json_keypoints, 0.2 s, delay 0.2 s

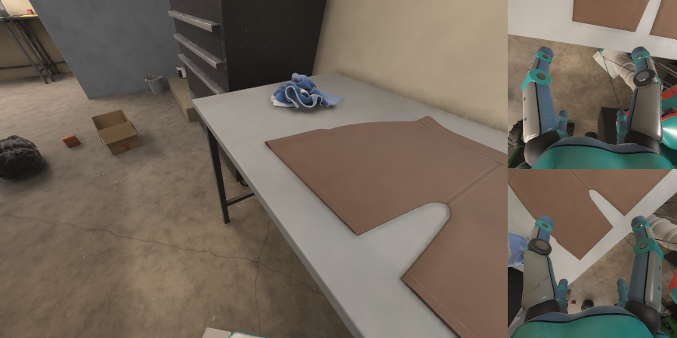R 417 -195 1142, 0 1 -100, -55 83 1, 126, tips 0 -73 123, 72 0 123, 0 72 123, -72 0 123. L 414 59 1159, 0 0 -100, 0 -100 0, 126, tips 0 73 123, 73 0 123, 0 -73 123, -73 0 123. Base. Head 9 43. Camera 158 13 1077, 72 11 -68, 15 -99 0
{"right": {"points": [417.4, -195.7, 1262.1, 457.7, -255.8, 1141.6, 377.3, -133.8, 1142.5], "thumb": [0.0, -72.6, 123.2], "index": [72.4, 0.0, 123.3], "middle": [0.0, 72.4, 123.3], "ring": [-72.4, 0.0, 123.3]}, "left": {"points": [414.7, 58.9, 1279.0, 414.5, -14.2, 1159.1, 414.1, 131.9, 1158.9], "thumb": [0.0, 72.7, 123.1], "index": [72.8, 0.0, 123.1], "middle": [0.0, -72.8, 123.1], "ring": [-72.8, 0.0, 123.1]}, "base": [0.0, 0.0, 0.000], "head": [0.150, 0.749]}

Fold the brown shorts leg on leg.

{"right": {"points": [418.0, -196.4, 1261.8, 458.2, -256.5, 1141.3, 377.9, -134.5, 1142.3], "index": [72.3, 0.0, 123.3], "ring": [-72.3, 0.0, 123.3]}, "left": {"points": [415.4, 58.3, 1278.6, 414.9, -14.8, 1158.6, 414.7, 131.3, 1158.6]}, "base": [8.0, -6.3, 0.127]}
